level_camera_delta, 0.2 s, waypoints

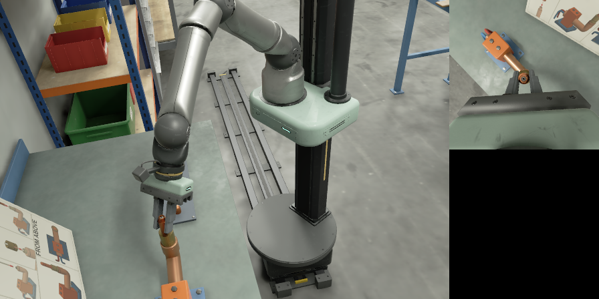R -213 701 614, -22 89 -39, -88 0 48, 20. Base. Camera 1731, -6 62 78, 99 10 0

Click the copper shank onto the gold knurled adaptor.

R500498500500500500480
